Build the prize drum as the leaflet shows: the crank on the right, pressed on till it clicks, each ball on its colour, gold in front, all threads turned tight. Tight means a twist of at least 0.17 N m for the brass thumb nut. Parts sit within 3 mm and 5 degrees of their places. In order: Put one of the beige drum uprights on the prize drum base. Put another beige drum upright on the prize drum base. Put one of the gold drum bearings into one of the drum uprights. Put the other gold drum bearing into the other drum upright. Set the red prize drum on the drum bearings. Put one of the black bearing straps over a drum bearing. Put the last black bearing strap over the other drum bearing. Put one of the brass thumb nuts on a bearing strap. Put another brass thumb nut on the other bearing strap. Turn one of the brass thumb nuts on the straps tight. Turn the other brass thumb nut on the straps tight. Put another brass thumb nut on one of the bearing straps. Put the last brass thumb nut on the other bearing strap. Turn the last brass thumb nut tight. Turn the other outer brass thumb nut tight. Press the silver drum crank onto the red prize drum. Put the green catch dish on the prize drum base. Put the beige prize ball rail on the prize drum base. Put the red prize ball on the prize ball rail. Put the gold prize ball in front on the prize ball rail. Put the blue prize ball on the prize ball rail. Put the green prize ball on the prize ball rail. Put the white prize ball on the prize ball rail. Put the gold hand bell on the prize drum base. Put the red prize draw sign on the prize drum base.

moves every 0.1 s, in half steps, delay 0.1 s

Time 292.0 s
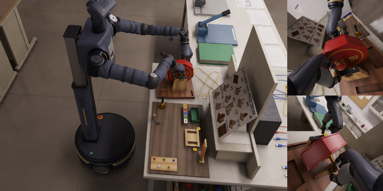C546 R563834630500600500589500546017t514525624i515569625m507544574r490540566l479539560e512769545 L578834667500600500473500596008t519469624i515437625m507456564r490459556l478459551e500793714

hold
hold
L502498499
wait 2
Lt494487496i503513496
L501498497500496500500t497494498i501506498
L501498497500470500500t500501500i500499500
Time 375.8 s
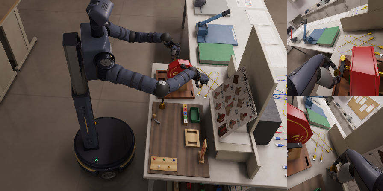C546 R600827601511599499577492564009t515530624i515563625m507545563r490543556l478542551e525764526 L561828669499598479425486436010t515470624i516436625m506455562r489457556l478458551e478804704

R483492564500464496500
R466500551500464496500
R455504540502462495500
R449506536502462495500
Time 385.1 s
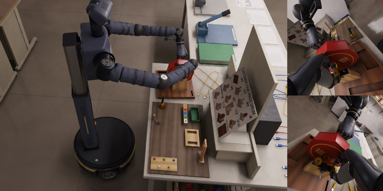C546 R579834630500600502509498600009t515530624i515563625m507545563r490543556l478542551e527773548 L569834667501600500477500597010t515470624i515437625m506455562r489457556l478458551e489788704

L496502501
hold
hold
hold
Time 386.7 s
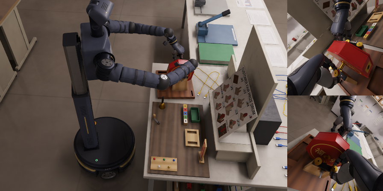C546 R579834630500600502509498600009t515530624i515563625m507545563r490543556l478542551e527773548 L565830668494600496407496537010t515470624i515437625m506455562r489457556l478458551e476792717

L492498503498410507500
L492498501498410507500
L492498501498410507500
L492498501498416507500
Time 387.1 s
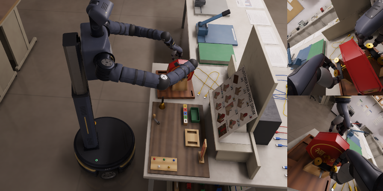C546 R579834630500600502509498600009t516530624i515563625m507545563r490543556l478542551e527773548 L563829668495599490405492470010t515470624i515437625m506455562r489457556l478458551e478795712

L496498500500448506500
L498500501501482504500
hold
hold
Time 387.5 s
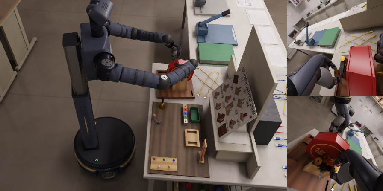C546 R579834630500600502509498600009t516530624i515563625m507545563r490543556l478542551e527773548 L562828668497599487425489435010t515470624i515437625m506455562r489457556l478458551e482797706

hold
L501500497
hold
hold
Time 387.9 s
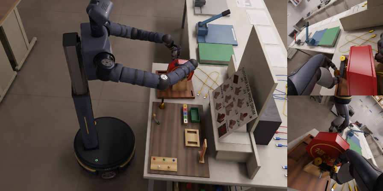C546 R579834630500600502509498600009t516530624i515563625m507545563r490543556l478542551e527773548 L562828668496599487425489435010t515470624i515437625m506455562r489457556l478458551e482797706

L506502500499544498500
L515504499500590496500e471482549
L515506501501606491500e470476552
R500502500 L515504501500608489500
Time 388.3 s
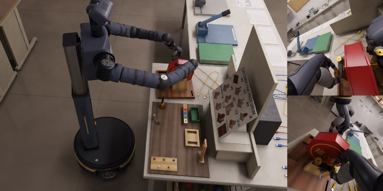C546 R579834630500600502509498600009t516530624i515563625m507545563r490543556l478542551e527773548 L564829668494599489408490463010t515470624i515437625m506455562r489457556l478458551e479796710

L515504499501602491500e491474529
L515502499499594492500e505476513
L515502499499590492500e516482496
L515502499499588492500t500490497
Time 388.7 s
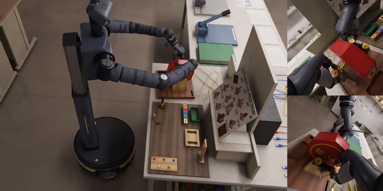C546 R579834630500600502509498600009t516530624i515563625m507545563r490543556l478542551e527773547 L566830668493600496408495538010t515470624i515437625m506455562r489457556l478458551e478790716

L515504499499590492500
L515504499501594491500
L512504498502590493500
L508506497500556496500
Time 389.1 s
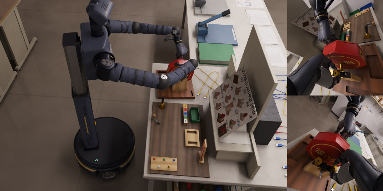C546 R579834630500600502509498600009t516530624i515563625m507545563r490543556l478542551e527773547 L570831668498600499453499588009t514470624i515437625m506455562r489457556l478458551e486787709

L502510499499520498500
L500512504
Rt500510497 L499512503
L498508501
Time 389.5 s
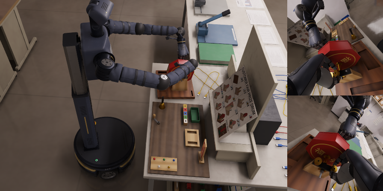C546 R579834630500600502509498600009t516530624i515563625m507545563r490543556l478542551e527773547 L571833668499600499477500597009t514470624i515437625m506455562r489457556l478458551e491785703

L497504499
L497502499
L496502501
L494504502t502490498
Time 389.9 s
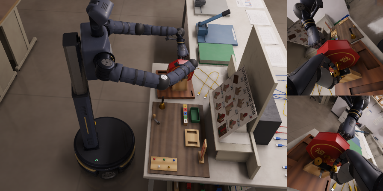C546 R579834630500600502509498600009t515530624i515563625m507545563r490543556l478542551e527773547 L570834667499600500477500597009t514470624i515437625m506455562r489457556l478458551e491786703

hold
L496502500
L496502500
L496502500
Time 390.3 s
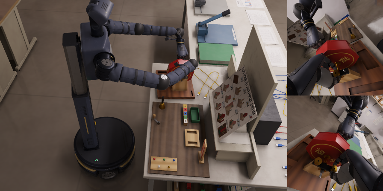C546 R579834630500600502509498600009t515530624i515563625m507545563r490543556l478542551e527773547 L569834668500600500477500597009t514470624i515437625m506455562r489457556l478458551e490786704

hold
L498502501
hold
hold
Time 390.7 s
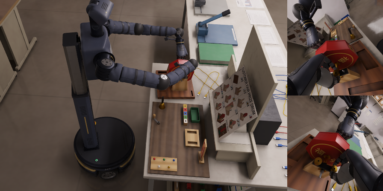C546 R579834630500600502509498600009t515530624i515563625m507545563r490543556l478542551e527773547 L568835668500600500477500597009t514470624i515437625m506455562r489457556l478458551e489787704

hold
Lt501495499i500504499
Lt499500500i500501500
L500502500500502500500t500502500i500499500
Lt500503500i500497500
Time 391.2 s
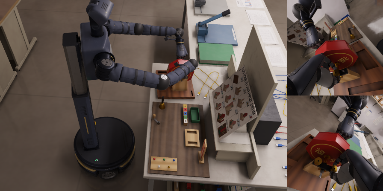C546 R579834630500600502509498600009t515530624i515563625m507545563r490543556l478542551e527773547 L568835668499600500477500597010t514470624i515436625m506455562r489457556l478458551e489787705

Lt500503500i500497500
hold
Lt501502500m500501504r500500503l500501503
L502498499500498500500m500502507r500501504
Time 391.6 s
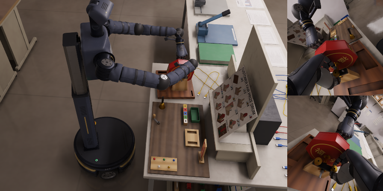C546 R579834630500600502509498600009t515530624i515563625m507545563r490543556l478542551e527773547 L568835668499600500478500597015t514474624i515432625m506455562r489457556l478458551e489787704

L502496499m500501508r500502507l501502506
Ll501501503
Lm500499504r500499503l500500503
Lm500500502r500500502l500500502
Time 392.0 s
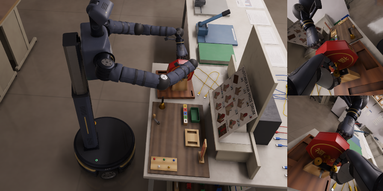C546 R579834630500600502509498600009t515530624i515563625m507545563r490543556l478542551e527773547 L569834668499600500477500597016t515475624i515432626m507456571r490459563l478460556e489787704

Lm500500502r500500502
Lm500500502r500501503
Lr500500501l501500501
Lr500501501
Lt500496500i500505500l501501501
Lt500495500
Lt500495500i500506500
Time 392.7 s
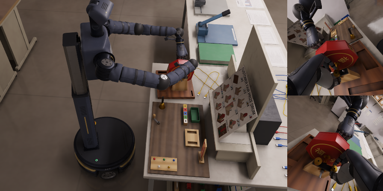C546 R579834630500600502509498600009t515530624i515563625m507545563r490543556l478542551e527773547 L569834668499600500477500597013t515473624i515434626m507456574r490460566l479461559e490787704

Lt500498500
Lt501496499i501505499
L500500500t501492498i502509497m500500497r500500497l500499498
Lt501490497i502511496l501500497
Lt501489497i502511497m500500497r500500497l501500497
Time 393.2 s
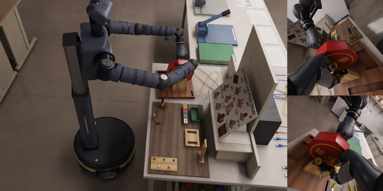C546 R579834630500600502509498600009t515530624i515563625m507545563r490543556l478542551e527773547 L569834667499600500477500597010t515471625i516437626m507456573r490460566l479461559e490787704

Li501510497m500500497r500500497l501499498
Lm500500497r500500497l500500498
Lm500500497r500500497l500500498
hold
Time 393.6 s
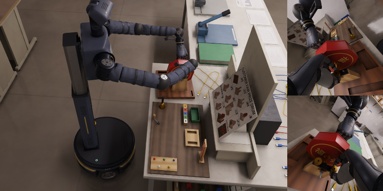C546 R579834630500600502509498600009t515530624i515563625m507545563r490543556l478542551e527773547 L568834668499600500477500597009t515471624i516437625m507456569r490460562l479460555e489787705

L500494500m500500497r500499497l500499498
L500488500
L500482500500496500500
L498480501500492500500m500500497r500499498l500499498
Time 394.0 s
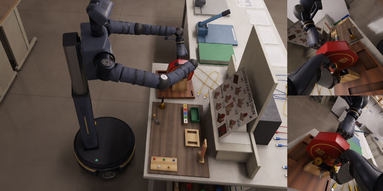C546 R579834630500600502509498600009t515530624i515563625m507545563r490543556l478542551e527773547 L568833668499600500477500597009t515471624i515438625m507456566r490460559l478460553e489786705

L498484501499482503500
L498490501497474503500
L498496501497468503500m500499499r500499499
L496498501498464505500
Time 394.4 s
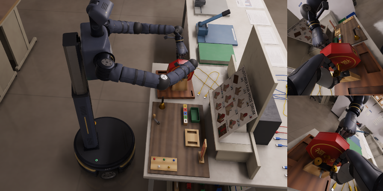C546 R579834630500600502509498600009t515530624i515563625m507545563r490543556l478542551e527773547 L568830667498600499464501593009t515471624i515437625m507456563r490459557l478459551e487787708

L496500501498462505500e477502525
L498500501500462504500r500498499
L496498501497464503500
L496500500497464503500
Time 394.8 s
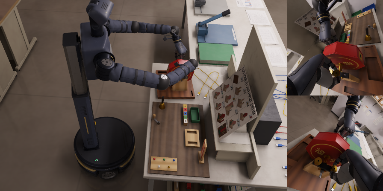C546 R579834630500600502509498600009t515530624i515563625m507545563r490543556l478542551e527773547 L567829668495600497439500580010t515471624i515438625m507455562r490458556l478459551e482788713

L496500501498462505500
L498500501498462505500
L496500501498464505500
L496500501498464505500
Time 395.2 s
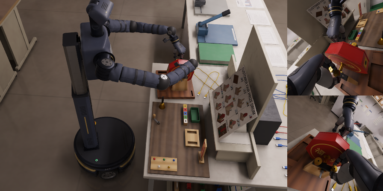C546 R579834630500600502509498600009t515530624i515563625m507545563r490543556l478542551e527773547 L566829668494599492417499556010t515471624i515438625m507455562r490457556l478459551e477789717

L496500501499462503500
L496498501499462503500
L496498501498464505500
L496500501498464505500
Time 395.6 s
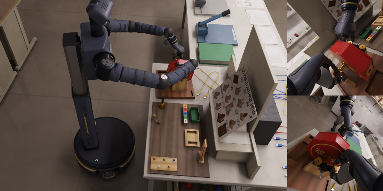C546 R579834630500600502509498600009t515530624i515563625m507545563r490543556l478542551e527773547 L565829668494599489406498534010t515471624i515438625m507455562r490457556l478459551e476790718

L496500501498462505500
L496500501498462505500
L497498499498464505500
L496500500500464504500
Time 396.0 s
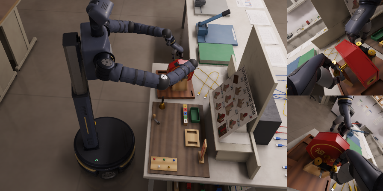C546 R579834630500600502509498600009t515530624i515563625m507545563r490543556l478542551e527773547 L565829668493599485400494506010t515471624i515438625m507455562r490457556l478459551e475791718

L496500500500462504500
L496500501498462505500e508502493
L496500501498464505500
L496500501498464505500
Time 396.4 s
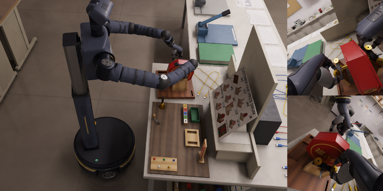C546 R579834630500600502509498600009t515530624i515563625m507545563r490543556l478542551e527773547 L564829668495598482403491478010t515471624i515437625m507455562r490457556l478459551e476792716

L496498500498462505500
L496498500500462504500
Rt501510498i502490497 L496500501500466504500
L496500500499470503500
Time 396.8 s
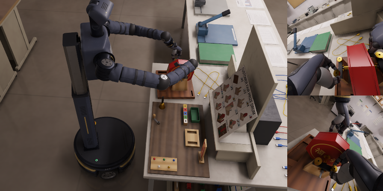C546 R579834630500600502509498600009t515530624i515563625m507545563r490543556l478542551e527773547 L563829669497598479414487451010t515471624i515437625m507455562r490457556l478459551e478794713

L498500501499476503500
L497500499499484503500
L500500500501492502500
L500500500
